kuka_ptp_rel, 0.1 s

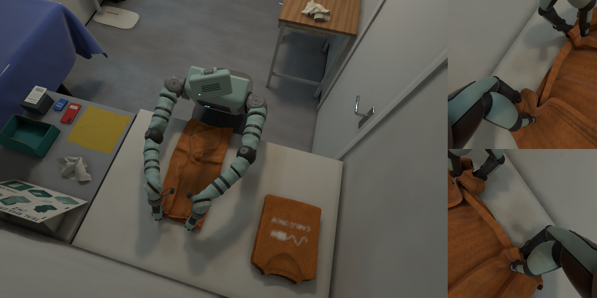R joints 102 24 -39 40 73 -85 40, 790 -75 15, -6 -1 -100, 97 25 -6, 0, tips 13 29 105, 18 41 105, 3 42 106. L joints 119 34 -96 44 114 -60 39, 789 83 15, -4 1 -100, -97 25 5, 1, tips 12 -27 105, 19 -40 105, 2 -40 104. Torso joints 75. Base. Camera 936 275 1315, -40 -11 -91, -29 96 1

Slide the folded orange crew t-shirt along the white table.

R: PTP_REL {A1 -0.66, A2 0.87, A3 -0.02, A4 2.50, A5 -0.34, A6 -0.21, A7 1.20}
L: PTP_REL {A1 0.43, A2 0.75, A3 -0.18, A4 1.39, A5 -0.67, A6 0.48, A7 0.84}
L: GRIP(0.0)
